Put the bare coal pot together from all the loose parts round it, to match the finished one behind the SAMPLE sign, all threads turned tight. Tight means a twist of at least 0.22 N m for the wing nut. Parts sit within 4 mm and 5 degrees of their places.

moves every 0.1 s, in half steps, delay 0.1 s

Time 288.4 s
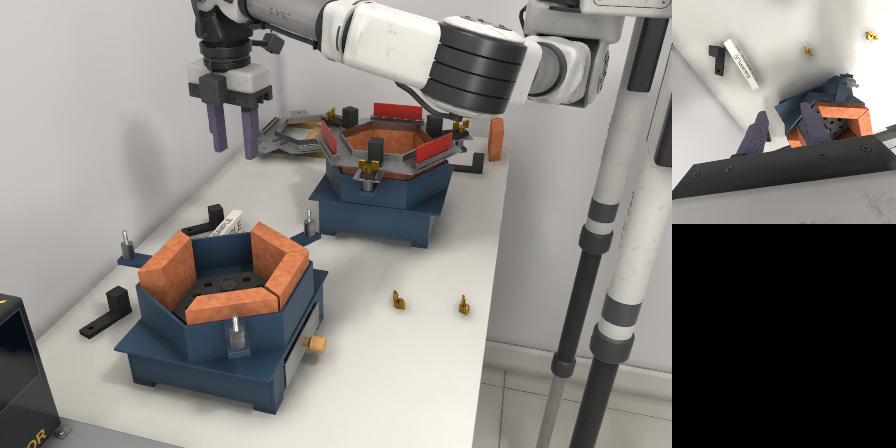C530 R467592464501600500586499449046e536544406

R575504619502506498500
R574504617500506498500
R575504619
R576504617502504500500
R578504615502506500500
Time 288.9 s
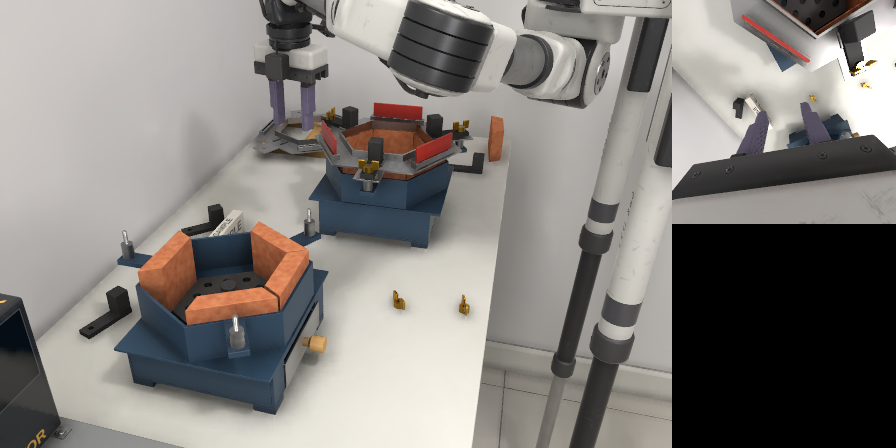C530 R487593494501600500584499446046e528540413

R580504615502506500500
R580504615500506500500
R580504615500506500500
R582504613502506500500
R584506610502506500500e439510607
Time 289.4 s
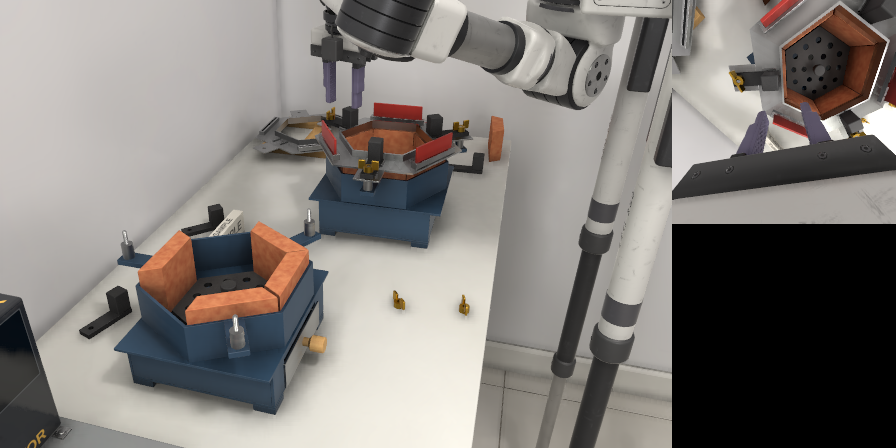C530 R508594524500600500581500441046e515535431

R582508609502506500500e444514616
R580518607e454508622
R575532599500504500500e468498621
R568558585500504500500
R557582574500504500500
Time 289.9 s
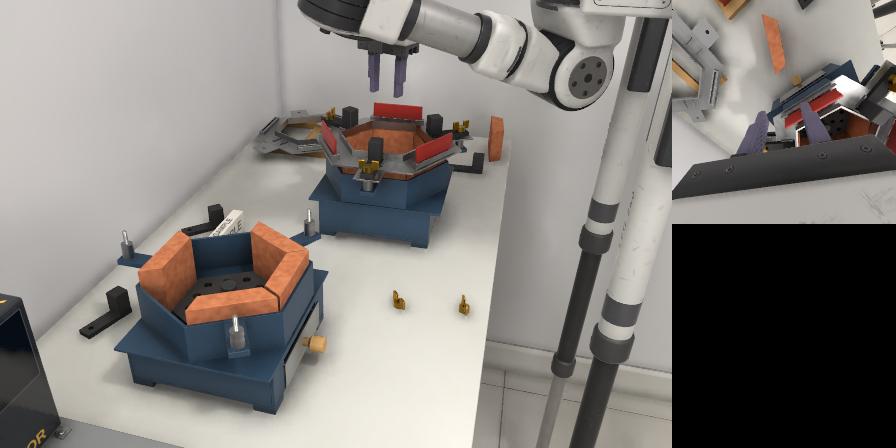C530 R529600550500600500578500438046e502535462

R549596563502504500500
R542596553
R531578536502502500500
R520554521
R507526510
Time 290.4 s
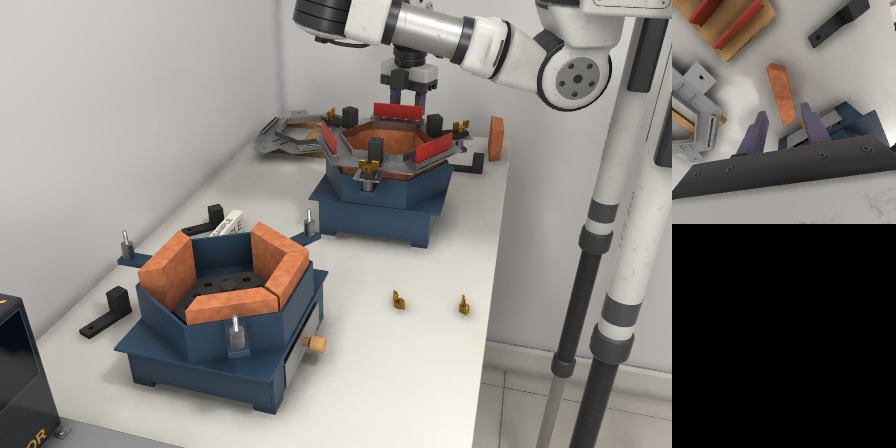C530 R541622564500600500577500436046e499543485

hold
R498500500
R500500500
R500502500
R498512498
R498524498
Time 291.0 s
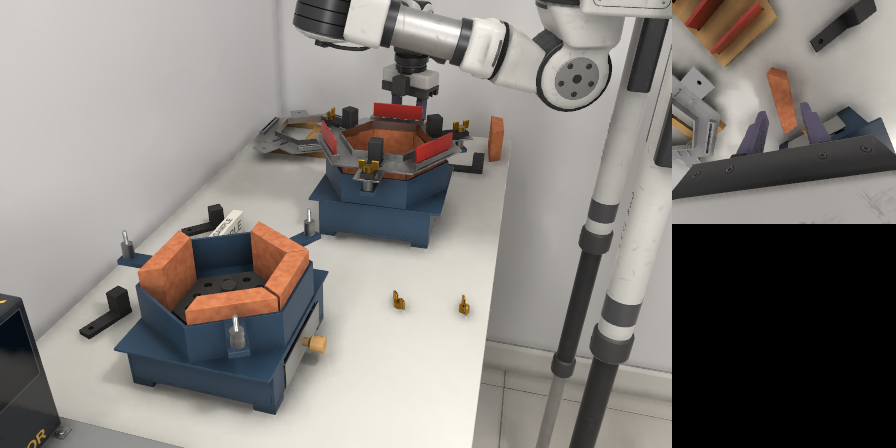C530 R541624565500600500576500436046e499545487

R498536498
R498540498
R498536498
R500526500
hold
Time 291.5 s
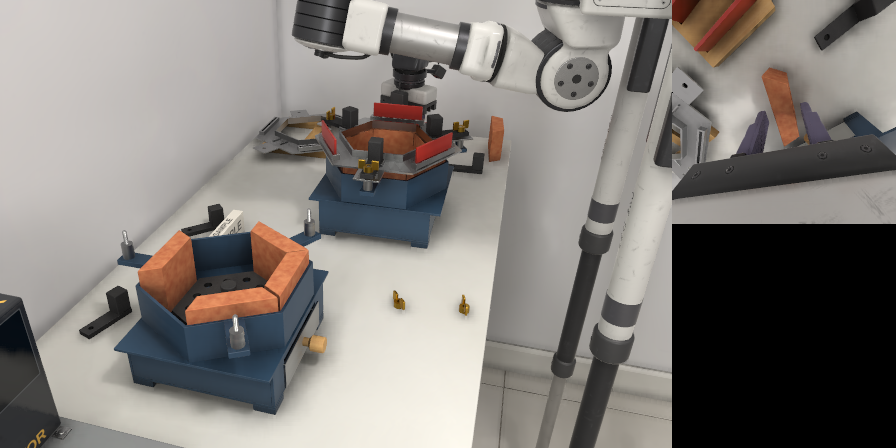C530 R541632564500600500576500436046e498549488

R500504500500502500500
R500500500
R500500500500500500460
R500500500500500500460
R500500500500500500460
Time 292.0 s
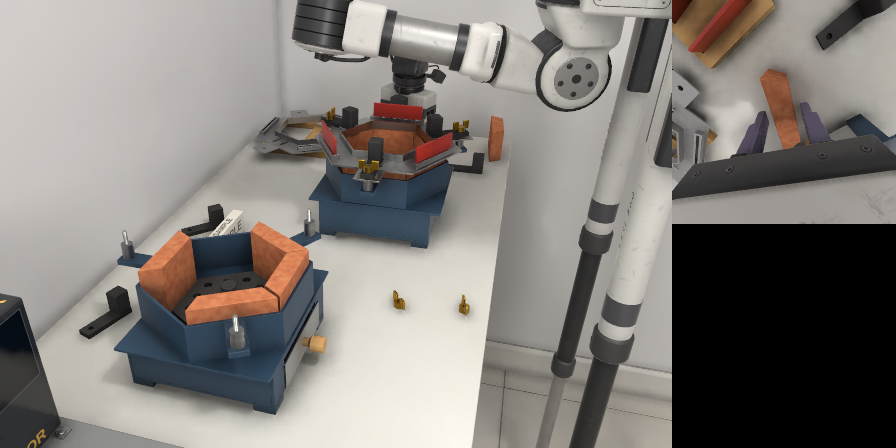C530 R541634564500600500576500435046e498550488

hold
R500500500500500500467
hold
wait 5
R498480498
R496456496
